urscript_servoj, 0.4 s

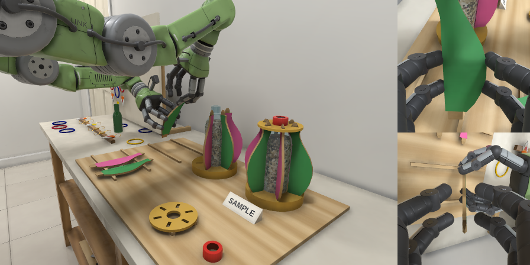R joints -5 10 58 46 159 140 52, 566 -22 963, -3 51 -86, -3 86 51, 24, tips 18 -20 147, 18 20 146, -18 20 146, -18 -20 146. L joints 6 6 49 34 96 -113 36, 569 35 878, 3 -85 -52, -100 -5 2, 38, tips 18 27 146, 18 -27 146, -18 -27 146, -18 27 146. Torso joints 700. Base. Camera 35 -583 1066, 71 65 -27, 67 -74 1
servoj([-0.0958, 0.1726, 1.0072, 0.8093, 2.7710, 2.4452, 0.9045]) # right
rq_move(207) # right
set_thumb([0.018, -0.020, 0.147]) # right
set_index([0.018, 0.020, 0.146]) # right
set_middle([-0.018, 0.020, 0.146]) # right
set_ring([-0.018, -0.020, 0.146]) # right
servoj([0.1061, 0.1075, 0.8477, 0.6014, 1.6711, -1.9795, 0.6310]) # left
rq_move(178) # left
set_thumb([0.018, 0.027, 0.146]) # left
set_index([0.018, -0.027, 0.146]) # left
set_middle([-0.018, -0.027, 0.146]) # left
set_ring([-0.018, 0.027, 0.146]) # left
set_torso([0.700])
set_base([0.000, 0.000, 0.0000])

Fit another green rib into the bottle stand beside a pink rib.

servoj([-0.1127, 0.1711, 0.9663, 0.8284, 2.8076, 2.3864, 0.9472]) # right
rq_move(208) # right
servoj([0.1151, 0.1185, 0.8378, 0.5925, 1.7091, -2.0015, 0.6003]) # left
rq_move(208) # left
set_thumb([0.018, 0.003, 0.137]) # left
set_index([0.018, 0.010, 0.130]) # left
set_middle([-0.018, 0.009, 0.130]) # left
set_ring([-0.018, -0.009, 0.130]) # left
set_base([0.000, 0.000, 0.0002])
